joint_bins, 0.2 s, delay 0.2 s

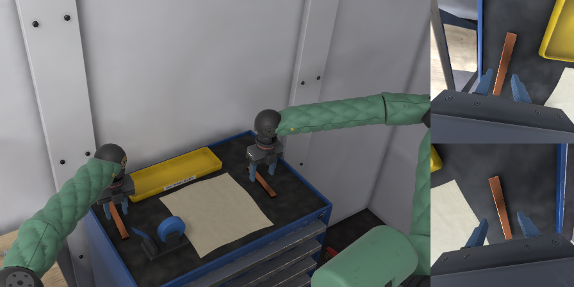R joints 133 44 -125 113 -63 77 -119, 693 -201 42, 0 0 -100, -6 -100 0, 64. L joints 130 47 -125 104 -66 81 42, 759 285 44, 0 0 -100, -7 -100 0, 40. Torso joints 496. Base. Camera -258 606 1148, 66 -42 -62, -51 -86 4

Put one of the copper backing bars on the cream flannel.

126 128 125 130 125 123 129 148 128 128 128 128 128 128 128 93 129 128 128 128
